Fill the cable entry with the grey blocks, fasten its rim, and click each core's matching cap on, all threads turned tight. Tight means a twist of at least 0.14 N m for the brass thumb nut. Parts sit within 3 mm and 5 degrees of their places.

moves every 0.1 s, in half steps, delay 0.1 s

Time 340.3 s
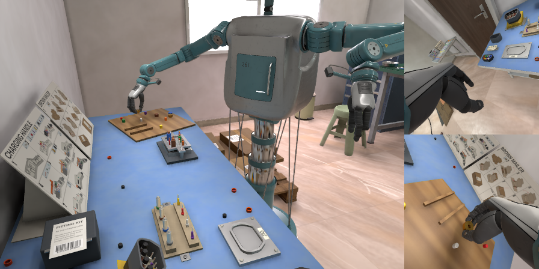C523 R409617610500600501435500424018t515529624i524563625m507562625e477551674 L601577432500600500522500598026t515482624i515425625m507457574e670518492

R576490380499488498500
R577490381499486498500
R576490380497484499500
R574490381497484499500
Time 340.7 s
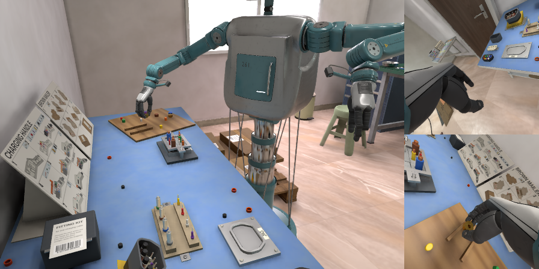C523 R426614584500600501443501418018t515529624i524563625m507562625e473555667 L601577432500600500522500598026t515482624i515425625m507457574e670519492

R574490381500484500500t503513496
R576490380500484500500
R576488380497484499500
R576488380497484499500
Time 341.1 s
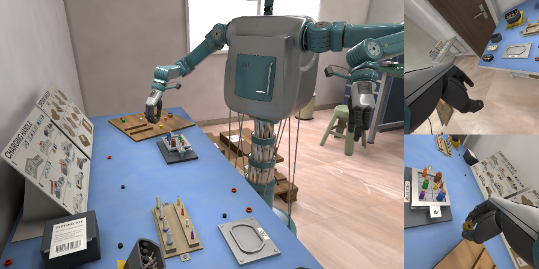C523 R442613559500600501453501412018t516529624i524564625m507562625e470569650 L601577432500600500522500598026t515482624i515425625m507457574e670519492

R576490380500486500500
R576490380500486500500
R575490382499488498500
R573492386499490498500
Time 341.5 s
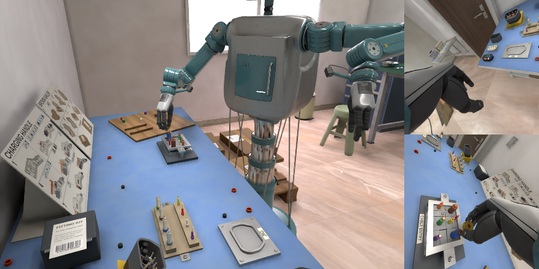C523 R458610533500600501463501407018t516530624i524564625m507562625e472579626 L601577432500600500522500598026t515482624i515425625m507457574e670519492

R567496395498490501500
R548512425
R527528458500496500500t500513497i499492498
R510524486
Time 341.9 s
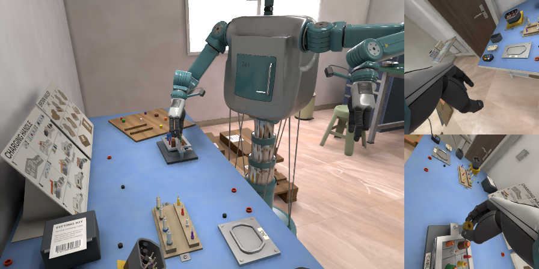C523 R472610511500600500469500405018t516530624i524564625m507562625e477582604 L601577432500600500522500598026t515482624i515425625m507457574e670519492

hold
hold
R500500500
hold
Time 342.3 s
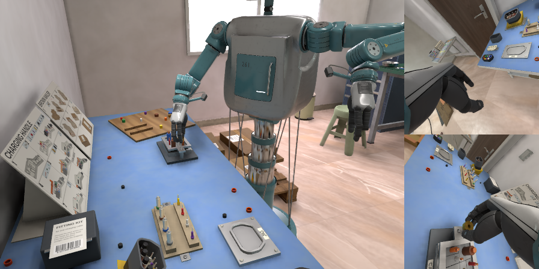C523 R474613510500600501470501405018t515529624i524563625m507562625e478582603 L601577432500600500522500598026t515482624i515425625m507457574e670519492

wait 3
R500504500499500498500
R500512500
R500520500
R500524500
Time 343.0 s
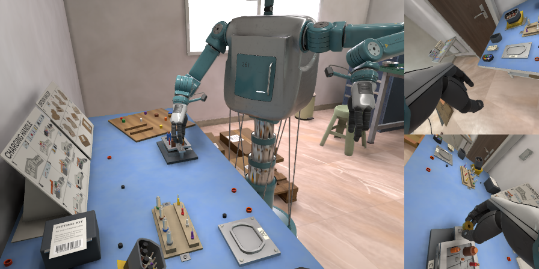C523 R474614509501600500470500405018t515529624i524563625m507562625e479583603 L601577432500600500522500598026t515482624i515425625m507457574e670518492

R501526502
R503524501
R502522499
R500512500
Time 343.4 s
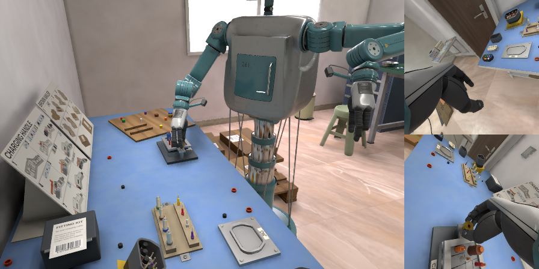C523 R474620510501600500470500405018t515529624i524563625m507562625e480584604 L601577432500600500522500598026t515482624i515425625m507457574e670518492

R500504500500504500500t503511497i499494498m499495498
R500502500500520500500t503513496
R501502502500536500500t503511497
R503502501500546500500t502513497i499493498
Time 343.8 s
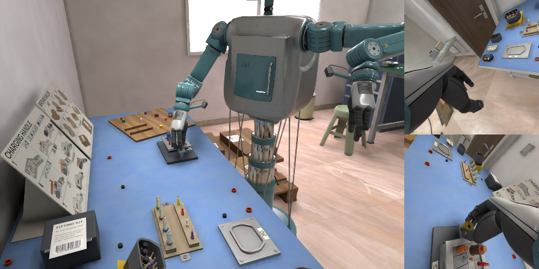C523 R474621510501600500464500407018t515529624i524563625m506562625e482585604 L601577433500600500522500598026t515482624i515425625m507457574e670518492

R502502499500544500500
R502500499500528500500
Rt503513496m500495498
Ri498493498
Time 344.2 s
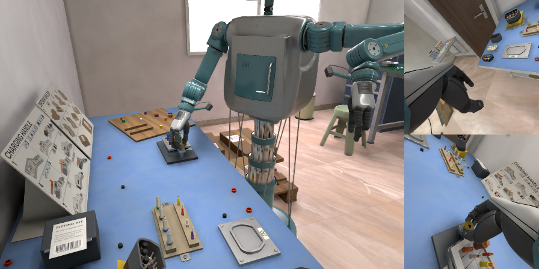C523 R474621510501600499440500420018t515529625i524563625m506562625e488588601 L601577432500600500522500598026t515482624i515425625m507457574e670519492

hold
hold
R499500498t502510497i499494498m500496498
R498500497t501503499i500498499m500499499
